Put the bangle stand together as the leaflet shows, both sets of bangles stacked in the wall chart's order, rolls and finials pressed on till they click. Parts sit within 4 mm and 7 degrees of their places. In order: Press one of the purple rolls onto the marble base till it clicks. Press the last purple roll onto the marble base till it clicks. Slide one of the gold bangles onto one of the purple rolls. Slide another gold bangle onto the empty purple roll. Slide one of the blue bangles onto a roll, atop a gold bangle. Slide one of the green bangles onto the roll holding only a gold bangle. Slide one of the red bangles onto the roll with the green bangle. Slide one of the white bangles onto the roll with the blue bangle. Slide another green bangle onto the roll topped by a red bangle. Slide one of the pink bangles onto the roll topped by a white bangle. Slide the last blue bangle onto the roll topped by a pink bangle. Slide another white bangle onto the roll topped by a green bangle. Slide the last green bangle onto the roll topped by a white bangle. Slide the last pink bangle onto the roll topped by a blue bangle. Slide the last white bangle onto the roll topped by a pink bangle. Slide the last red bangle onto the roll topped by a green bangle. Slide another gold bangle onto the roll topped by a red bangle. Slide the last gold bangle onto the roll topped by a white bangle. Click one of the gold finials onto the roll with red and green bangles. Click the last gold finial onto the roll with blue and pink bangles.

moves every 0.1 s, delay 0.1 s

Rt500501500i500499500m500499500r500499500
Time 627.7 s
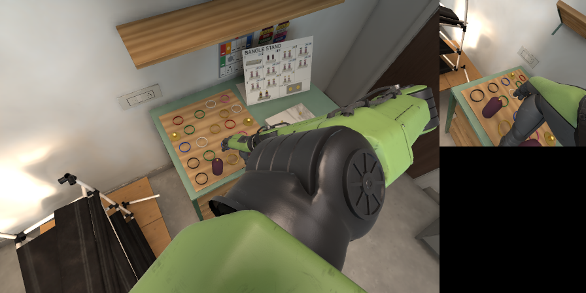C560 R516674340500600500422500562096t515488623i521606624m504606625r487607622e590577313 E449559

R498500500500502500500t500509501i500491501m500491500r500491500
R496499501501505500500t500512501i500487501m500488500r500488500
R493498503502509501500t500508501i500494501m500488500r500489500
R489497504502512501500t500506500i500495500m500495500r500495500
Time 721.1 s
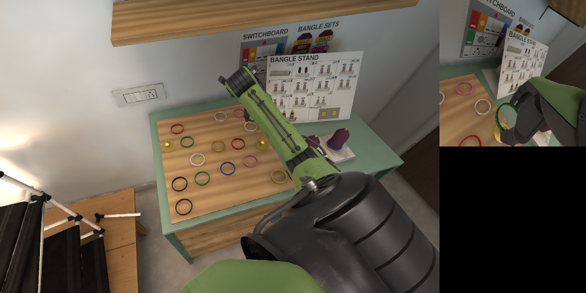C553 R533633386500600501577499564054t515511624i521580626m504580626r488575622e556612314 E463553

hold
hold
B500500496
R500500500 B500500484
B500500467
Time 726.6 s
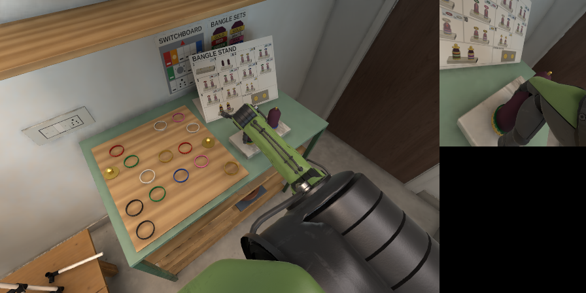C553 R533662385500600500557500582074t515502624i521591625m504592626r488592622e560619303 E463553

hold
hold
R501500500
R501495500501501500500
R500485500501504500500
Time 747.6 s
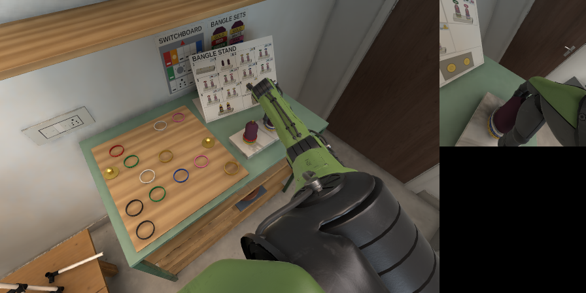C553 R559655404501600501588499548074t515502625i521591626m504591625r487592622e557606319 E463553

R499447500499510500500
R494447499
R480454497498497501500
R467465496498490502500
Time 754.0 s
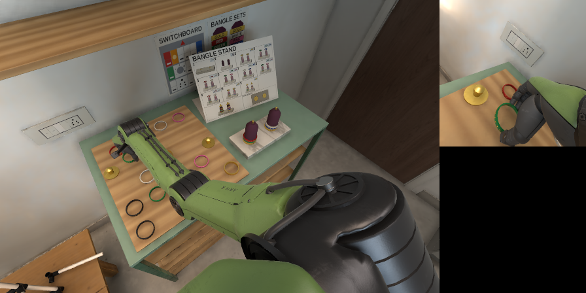C553 R413661361499600499421500561054t515510625i521579625m504578626r488573622e485613297 E463553

R545477517495517501500
R546481517496518500500
R545484516496518500500
R545487515496518500500
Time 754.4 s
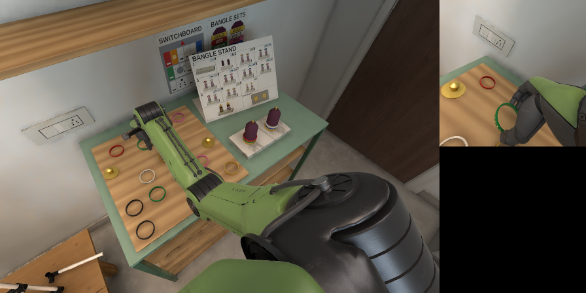C553 R431650368496600494437502578054t515510625i521579625m504578626r488573622e495618298 E463553

R546488515497518500500
R546489514497518500500
R545488513498518499500
R545489512498518499500
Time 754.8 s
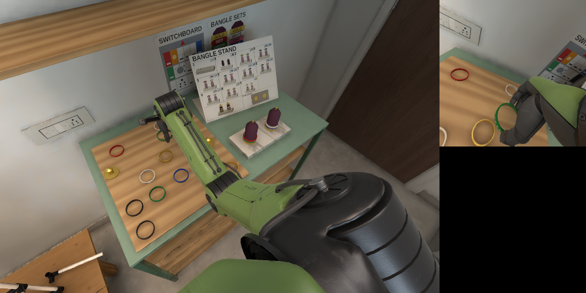C553 R450645374494599491461506592054t515510625i521579625m504578626r488573622e506621302 E463553

R545489511499519499500
R544489510499519499500
R544490509499518499500
R543490509499518498500
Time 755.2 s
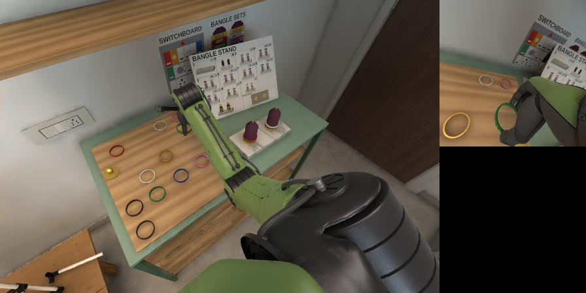C553 R469640378492599491488508599054t515510625i521579625m504578626r488573622e518621306 E463553

R543490508500518498500
R542490508500518498500
R542490507500518498500
R541490506501518498500
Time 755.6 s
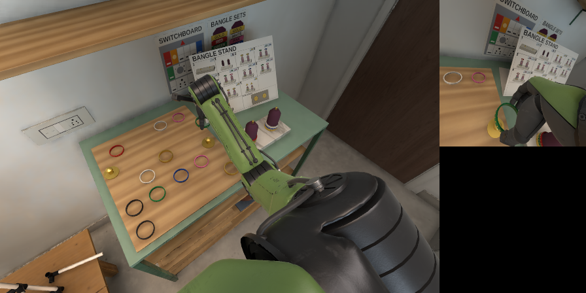C553 R487636382491599493515509598054t515510625i521579625m504578626r488573622e530620310 E463553

R541491505501518498500
R541492504501519497500
R540493504501518497500
R540494504501518497500
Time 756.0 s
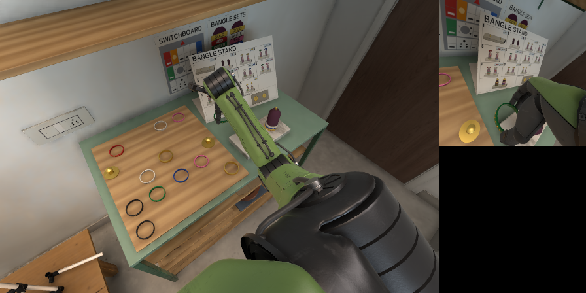C553 R505632384493600496542507590054t515510625i521579625m504578626r488573622e541617313 E463553

R540495503501518497500
R540498501501518497500
R539503500501517496500
R533515499501513496500
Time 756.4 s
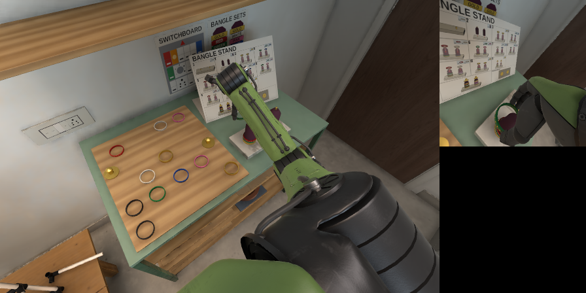C553 R522630386496600500565503576054t515510625i521579625m504578626r488573622e550613315 E463553

R524526497500507497500
R513526498500501498500
R505519499500498499500
R501510499
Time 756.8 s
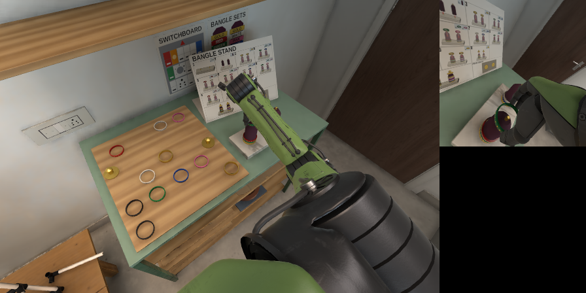C553 R533639385500600500574499568054t515510625i521579625m504578626r488573622e557613312 E463553

hold
R499500500
hold
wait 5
R500504500500499500500
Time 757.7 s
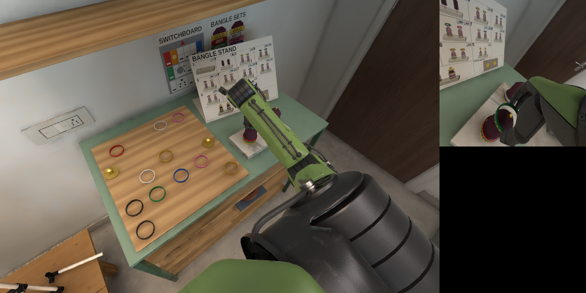C553 R533641385501600500573499569054t515510625i521579625m504578626r488573622e558614311 E463553

R501508500
R501510500500499500500
R500509500500498500500
R500509500500498500500
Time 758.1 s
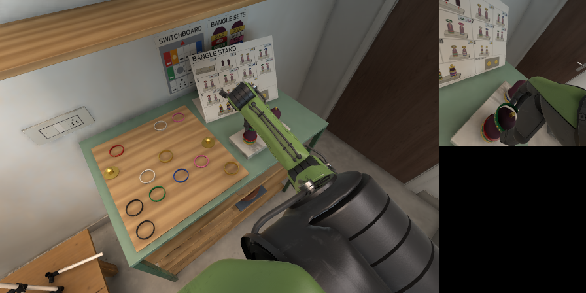C553 R533645385501600500572499570054t515510625i521579625m504578626r488573622e558615310 E463553

R500509500500498500500
R500509500500497500500
R500510500500497500500
R500512500501496500500
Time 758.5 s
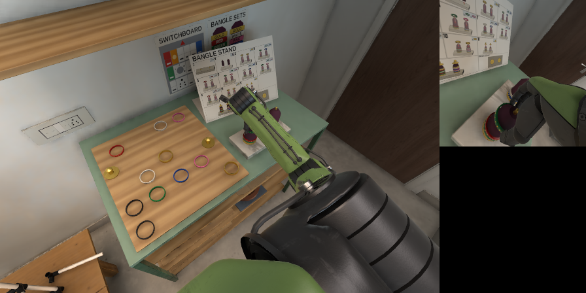C553 R533649385501600500569499572054t515510625i521579625m504578626r488573622e559616308 E463553

R500515500501495500500
R500518499500495500500
R499518500500494500500
R499516500500495500500
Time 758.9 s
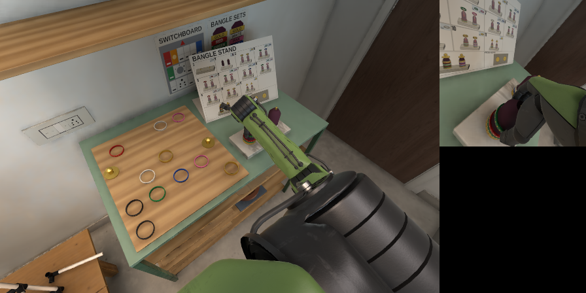C553 R533656385501600500564499577054t515510625i521579625m504578626r488573622e560617305 E463553

R500512500500496500500t500506500i500496500m500497500r500499500
R500507500t500502500i500499500m500499500r500499500
Rt500499500i500501500m500501500r500501500
Rt500498500i500502500m500502500r500503500
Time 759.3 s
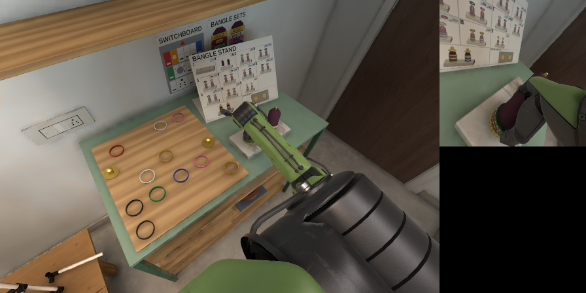C553 R533660386500600501560499580055t515509625i521580626m504578626r488572622e560618304 E463553

Rt500497500i500504500m500504500r500505500
Rt500496500i500505500m500505500r500505500
Rt500493500i500510500m500511500r500515500
Rt500496500r500515500
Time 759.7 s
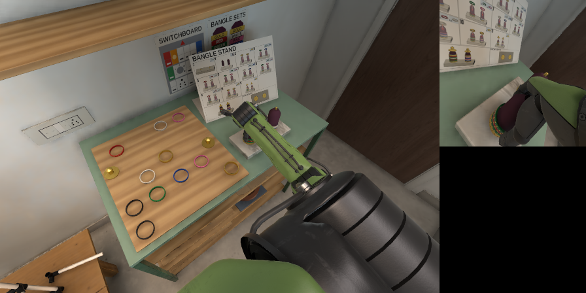C553 R533660386500600501560499580064t514505625i521585626m504583626r488578622e560618303 E463553

hold
R500496500500501500500
R500487499500504500500
R499475500500507500500
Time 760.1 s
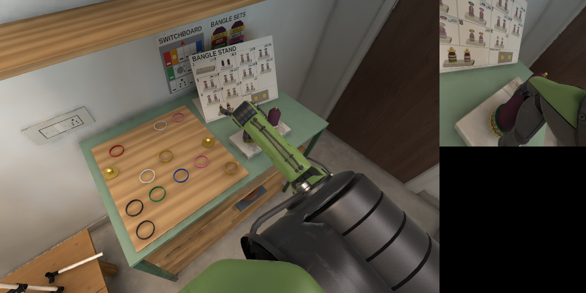C553 R533659385501600501561499579074t514502625i521592626m504591626r488592622e560618304 E463553

R499463500500511500500
R500454500500513500500
R500452500500512500500
R500457500499509500500
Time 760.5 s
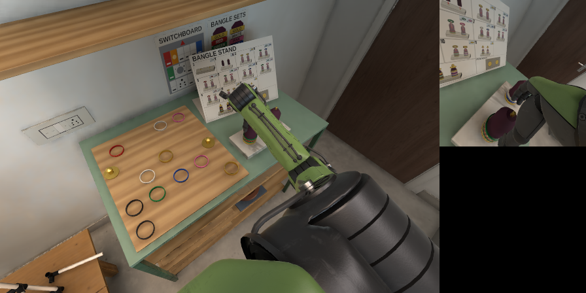C553 R533642385500600501573499568074t514502625i521592626m504591626r488592622e559615309 E463553

R501469500499505500500
R502481500500503499500
R501491500
hold
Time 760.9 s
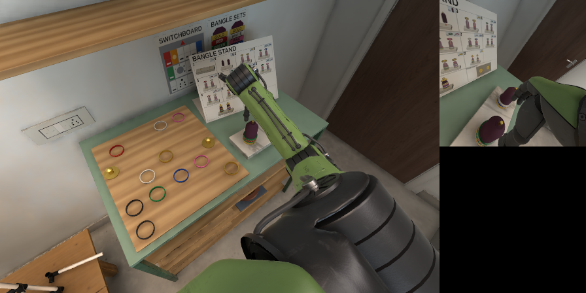C553 R533630386501600501578499563074t514502625i521592626m504591626r488592622e557611315 E463553

hold
R499500500500500500500
hold
B500500502
B500500513
B500500530
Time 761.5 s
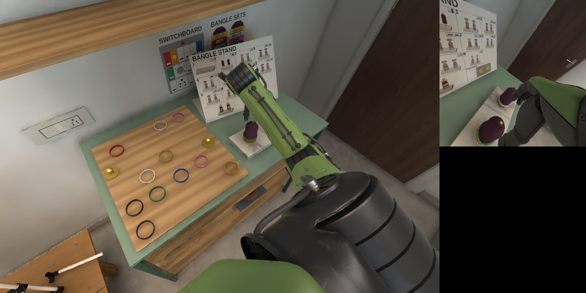C553 R533630386501600501578499563074t514502625i521592626m504591626r488592622e556610316 E463553

R498500500 B500500547
B500500559
B500500565
B500500566
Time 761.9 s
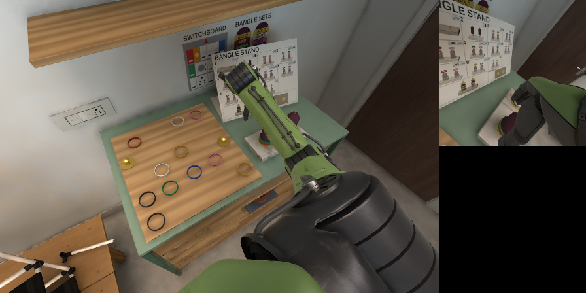C553 R533630386500600501578499563074t514502625i521592626m504591626r488592622e556611316 E463553

R500500499500500500500 B500500562
B500500552
B500500538
B500500521
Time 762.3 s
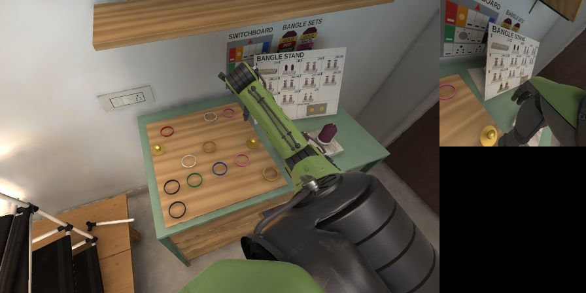C553 R533630385500600501578499563074t514502625i521592626m504591626r488592622e556611315 E463553

R501500500
R502500500
hold
hold
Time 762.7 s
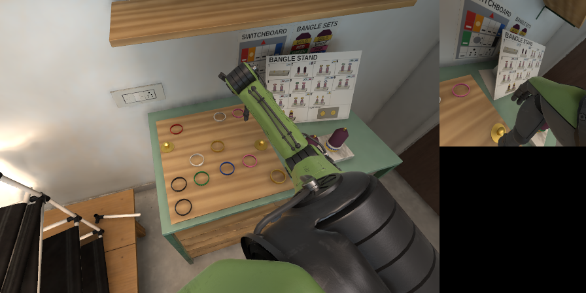C553 R533630385501600501578499563074t514502625i521592626m504591626r488592622e556611316 E463553

hold
R499506495500498500500
R498513489500496499500
R497522482500493499500
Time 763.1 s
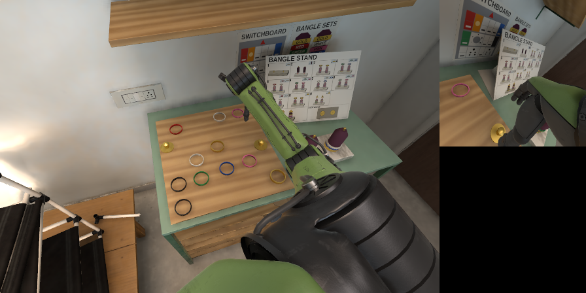C553 R533631385501600501577499564074t514502625i521592626m504591626r488592622e557611315 E463553

R496528477501491499500
R496533472500489499500
R496534469500488500500
R497535468500487501500
